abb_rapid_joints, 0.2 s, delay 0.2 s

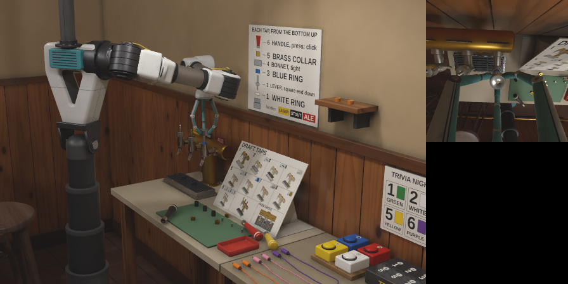R joints 68 42 -71 99 75 -97 -157, 598 -208 292, 0 0 -100, -86 -51 0, 32, tips 0 -20 199, 19 13 199, -21 13 199. Torso joints 529. Base. Camera -1596 -1310 882, 87 42 -25, 43 -90 0
MoveAbsJ [68.3,41.6,-71.1,99.5,74.7,-96.6,-156.7], vmax, fine, tool0;
g_MoveTo 32.4;
Set_thumb [0.0,-20.3,199.0];
Set_index [19.4,12.7,199.3];
Set_middle [-20.6,12.8,199.3];
Set_torso [529.0];
Set_base [0.0,0.0,0.0];

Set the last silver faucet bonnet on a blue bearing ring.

MoveAbsJ [65.6,40.9,-74.2,97.2,71.8,-91.7,-157.4], vmax, fine, tool0;
g_MoveTo 17.7;
Set_thumb [0.0,-12.8,197.1];
Set_index [9.3,7.5,196.3];
Set_middle [-10.4,6.8,196.3];
Set_torso [527.6];
Set_base [-0.1,0.1,0.0];
